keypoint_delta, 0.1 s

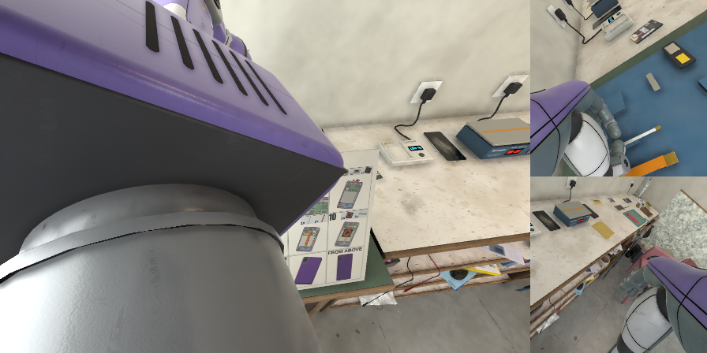R 291 131 16, 0 100 0, 94 0 34, 96, tips 15 -12 123, 21 106 124, 4 106 125, -13 107 122. L 46 508 566, 0 100 0, -97 0 -25, 0, tips 17 -37 106, 19 -57 108, 7 -44 74, -10 -40 66. Base. Head 70 50. Camera 1385, 0 76 65, 100 0 0

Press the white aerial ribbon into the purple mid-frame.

R500500500 L500506500496500499504500501t500500500i500500500m500500501r500500500
